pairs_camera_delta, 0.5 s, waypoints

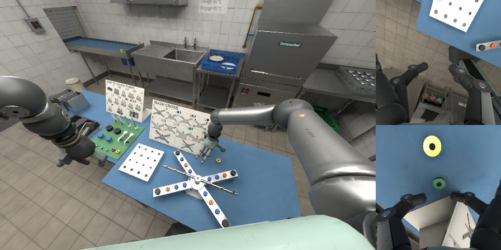R 146 175 837, 0 68 73, -71 51 -48, 40, tips 0 -30 129, 23 103 129, 0 28 130, -23 102 129. L -355 143 473, -9 67 74, 99 11 2, 38, tips 0 29 145, 23 -102 129, 0 -27 146, -23 -102 130. Base. Head -7 47. Camera 778, 0 -68 -73

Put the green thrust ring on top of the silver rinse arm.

R: position x=+1 y=+17 z=+13 rotation rx=+0.0 ry=-0.3 rz=+0.3 thumb thumb_x=+0 thumb_y=+0 thumb_z=+0 index index_x=+0 index_y=+0 index_z=+0 middle middle_x=+0 middle_y=+0 middle_z=+0 ring ring_x=+0 ring_y=+0 ring_z=+0 | L: position x=+0 y=+0 z=+0 thumb thumb_x=+0 thumb_y=+0 thumb_z=+0 index index_x=+0 index_y=+0 index_z=+0 middle middle_x=+0 middle_y=+0 middle_z=+0 ring ring_x=+0 ring_y=-2 ring_z=-1 | base forward=+0 left=+0 turn_left=+0.0
